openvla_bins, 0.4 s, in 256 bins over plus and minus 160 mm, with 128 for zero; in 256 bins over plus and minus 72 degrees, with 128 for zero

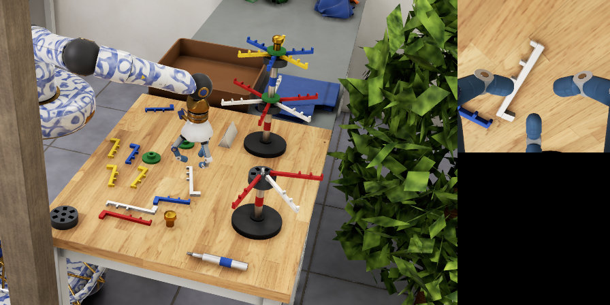R -97 27 1914, -6 83 56, 100 1 9, 45, tips 0 -31 133, 26 15 132, -26 15 133. Base. Camera 1132, 7 -83 -55

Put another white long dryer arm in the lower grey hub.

127 129 128 127 126 127 82 128 128 128 128 128 128 128 128 128 128 128 128
